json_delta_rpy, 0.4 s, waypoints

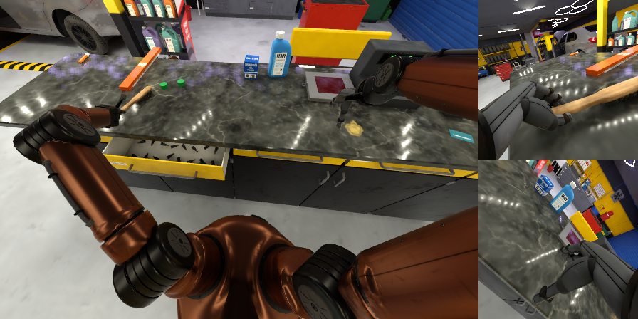R 494 -262 197, 0 0 -100, 100 0 0, 81, tips 13 -10 103, 18 89 104, 3 90 105, -11 90 102. L 591 648 39, 65 3 -76, -18 -96 -19, 17, tips 13 -25 104, 18 -54 105, 3 -55 105, -10 -51 102. Camera 50 8 563, 53 6 -84, 12 -99 0

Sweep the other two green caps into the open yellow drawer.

{"right": {"position": {"x": -0.4, "y": 0.2, "z": 0.2}}, "left": {"position": {"x": 3.2, "y": 4.0, "z": 0.5}, "rotation": {"roll": 0.4, "pitch": -0.1, "yaw": 1.5}, "grip": 0.03, "thumb": {"thumb_x": 1.1, "thumb_y": -13.9, "thumb_z": -4.1}, "index": {"index_x": -1.0, "index_y": 8.0, "index_z": -2.0}, "middle": {"middle_x": 0.2, "middle_y": 4.7, "middle_z": -1.8}, "ring": {"ring_x": 0.1, "ring_y": 1.1, "ring_z": -0.4}}}
